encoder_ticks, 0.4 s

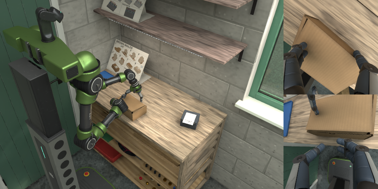R joints -9 -20 118 59 -69 75, 436 -45 973, 51 32 -80, 15 -95 -29, 30, tips 0 -24 145, 12 23 147, -12 23 146. L joints -25 28 70 15 -75 141, 600 -30 944, -7 21 -98, 46 -86 -22, 121, tips 0 70 146, 12 -68 147, -12 -69 146. Torso joints 741. Camera -544 -1165 2274, 58 53 -62, 67 -74 0
1950,1823,3394,2718,1261,2897,30,0,-24,145,12,23,147,-12,23,146,1760,2365,2843,2219,1200,3656,121,0,70,146,12,-68,147,-12,-69,146,741

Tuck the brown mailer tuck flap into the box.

1950,1820,3398,2718,1259,2898,30,0,-23,145,12,23,146,-12,23,146,1772,2327,2885,2250,1240,3642,119,0,69,145,12,-68,147,-12,-67,147,741
